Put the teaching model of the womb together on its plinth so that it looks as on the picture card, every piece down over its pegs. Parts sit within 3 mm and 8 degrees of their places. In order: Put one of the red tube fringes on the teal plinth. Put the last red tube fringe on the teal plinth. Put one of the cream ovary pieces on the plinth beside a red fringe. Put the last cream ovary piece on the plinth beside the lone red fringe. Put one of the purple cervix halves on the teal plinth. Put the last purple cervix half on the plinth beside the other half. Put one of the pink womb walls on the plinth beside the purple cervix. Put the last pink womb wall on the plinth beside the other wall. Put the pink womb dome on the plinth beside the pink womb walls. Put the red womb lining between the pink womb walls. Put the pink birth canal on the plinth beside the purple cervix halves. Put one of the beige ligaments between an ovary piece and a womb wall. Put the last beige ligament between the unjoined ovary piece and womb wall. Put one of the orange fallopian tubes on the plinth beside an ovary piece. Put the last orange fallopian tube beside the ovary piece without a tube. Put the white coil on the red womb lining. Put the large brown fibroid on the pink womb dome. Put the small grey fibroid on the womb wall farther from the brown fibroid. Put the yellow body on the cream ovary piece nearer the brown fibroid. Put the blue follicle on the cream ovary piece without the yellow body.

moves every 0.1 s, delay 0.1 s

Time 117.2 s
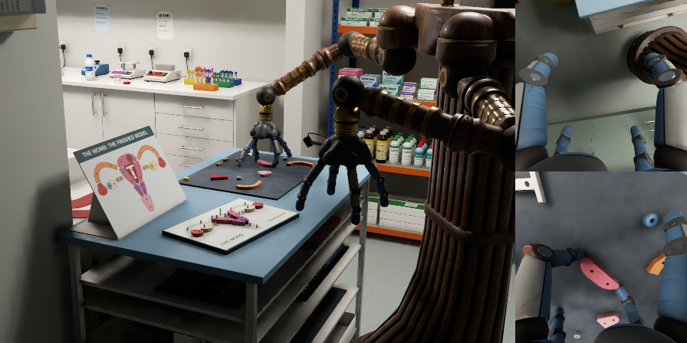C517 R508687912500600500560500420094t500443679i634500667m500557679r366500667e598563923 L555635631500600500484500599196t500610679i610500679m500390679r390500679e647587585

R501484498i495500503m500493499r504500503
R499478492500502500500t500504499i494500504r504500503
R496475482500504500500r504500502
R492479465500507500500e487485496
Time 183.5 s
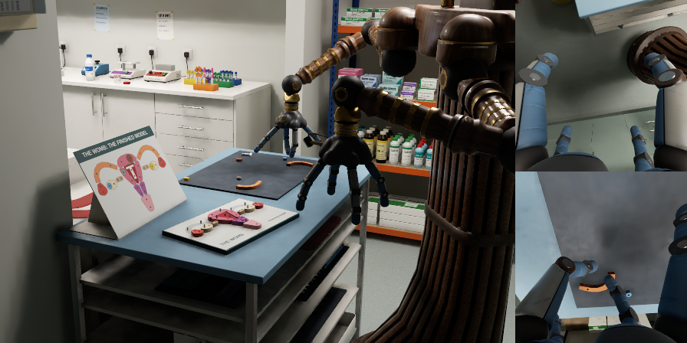C517 R537673902500600500476500597025t500478679i646500658m500522679r354500657e625548925 L556635631500600500484500599196t500610679i610500679m500390679r390500679e647588585

R517509540500504500500e508490498
R510510524e500496499
R505509510501501500500e497501500
Re497500500
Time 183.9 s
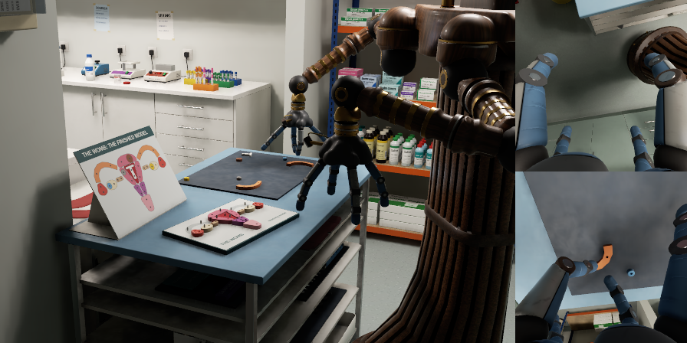C517 R543677917500600499481501598025t500478679i646500658m500522679r354500657e627546924 L556635631500600500484500599196t500610679i610500679m500390679r390500679e646588585

R501499500
hold
hold
hold
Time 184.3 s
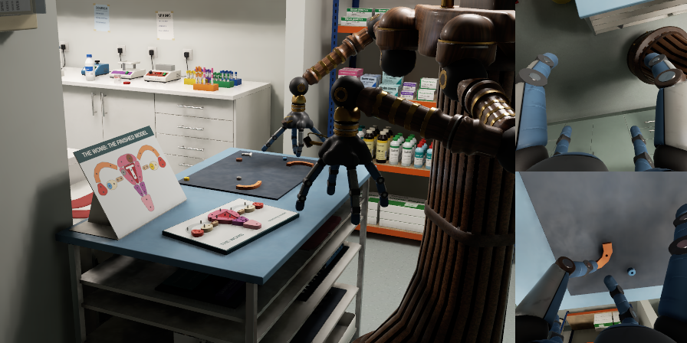C517 R543677917500600500481500598025t500478679i646500658m500522679r354500657e627546924 L555635631500600500484500599196t500610679i610500679m500390679r390500679e646588585

hold
R501500498
hold
R501499499
hold
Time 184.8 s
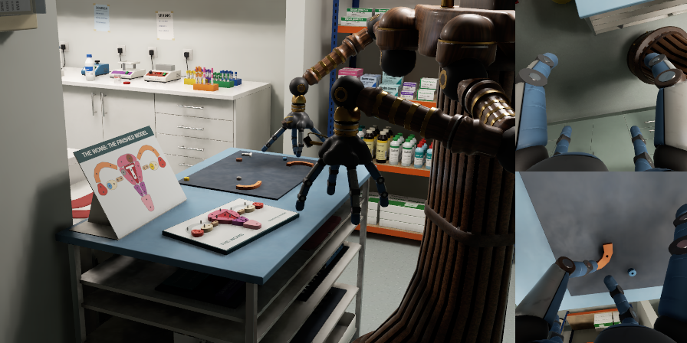C517 R543677917500600500481500598025t500478679i646500658m500522679r354500657e627546924 L555635631500600500484500599196t500610679i610500679m500390679r390500679e646588585

hold
R504504500500507500500
R507510500500514500500
R507516500500514500500e500511502
R506519500500512500500e497512502
